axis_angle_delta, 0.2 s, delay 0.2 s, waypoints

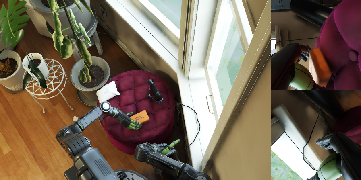R 422 -8 768, 97 -13 -20, -20 2 -98, 96, tips 15 -12 123, 21 105 124, 4 106 125, -12 107 122, -28 104 102. L 395 335 474, 76 -18 -63, 23 97 0, 88, tips 15 5 125, 21 -98 125, 4 -99 125, -13 -99 122, -28 -99 105. Camera 102 -328 2292, 21 41 -89, 80 -60 -9

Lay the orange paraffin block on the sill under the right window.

right position: -0.1 0.0 0.0; rotation: 0.02 -0.27 -0.96 0.6; gripper: 9.5; thumb: 0.0 0.0 0.0; index: 0.0 0.0 0.0; middle: 0.0 0.0 0.0
left position: 0.0 0.0 0.0; rotation: 0.06 1.00 0.03 0.5; gripper: 7.4; thumb: 0.0 -0.5 -0.1; index: 0.0 1.1 0.0; middle: 0.0 0.9 0.0; ring: 0.0 0.8 0.0; little: 0.0 0.3 0.2
